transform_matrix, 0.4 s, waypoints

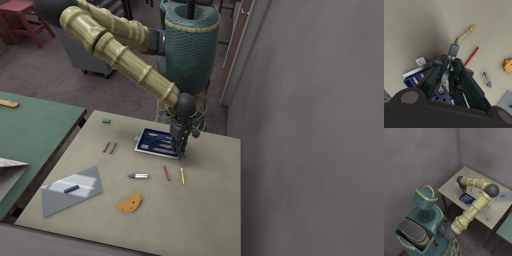R 666 -21 89, 24 -4 -97, 66 -73 19, 15. Base. Camera 1061 -32 776, -60 8 -80, 0 99 10
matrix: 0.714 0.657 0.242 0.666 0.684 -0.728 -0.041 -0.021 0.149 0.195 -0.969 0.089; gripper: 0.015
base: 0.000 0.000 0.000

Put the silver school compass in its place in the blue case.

matrix: 0.246 0.924 0.294 0.630 0.969 -0.241 -0.053 -0.077 0.021 0.298 -0.954 0.075; gripper: 0.009
